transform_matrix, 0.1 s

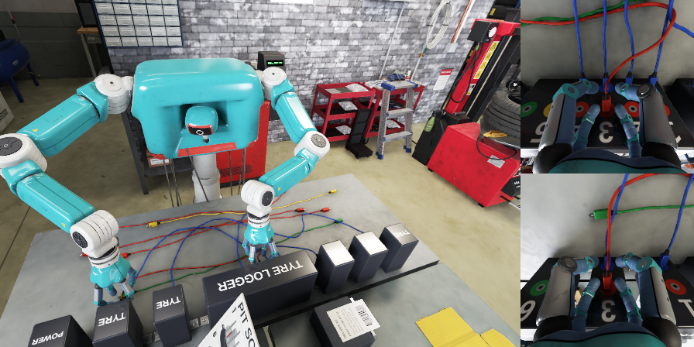R 525 -315 921, 18 0 -98, 70 70 13, 36, tips 0 -25 123, 25 0 123, 0 25 124, -25 0 123. L 531 67 924, 26 -1 -97, -67 72 -19, 36, tips 0 24 124, 25 0 123, 0 -25 123, -25 0 123. Base. Camera 960 -128 1591, -74 30 -60, 34 94 6
right matrix: -0.686 0.705 0.181 0.525 0.717 0.697 0.001 -0.315 -0.126 0.131 -0.983 0.921; gripper: 0.036; thumb: 0.000 -0.025 0.123; index: 0.025 0.000 0.123; middle: 0.000 0.025 0.124; ring: -0.025 0.000 0.123
left matrix: -0.694 -0.672 0.258 0.531 -0.697 0.717 -0.008 0.067 -0.179 -0.186 -0.966 0.924; gripper: 0.036; thumb: 0.000 0.024 0.124; index: 0.025 0.000 0.123; middle: 0.000 -0.025 0.123; ring: -0.025 0.000 0.123
base: 0.000 0.000 0.000

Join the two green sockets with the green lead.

right matrix: -0.615 0.770 0.171 0.513 0.779 0.626 -0.016 -0.316 -0.120 0.124 -0.985 0.934
left matrix: -0.614 -0.752 0.240 0.515 -0.771 0.636 0.020 0.084 -0.167 -0.173 -0.971 0.936; ring: -0.026 0.000 0.123
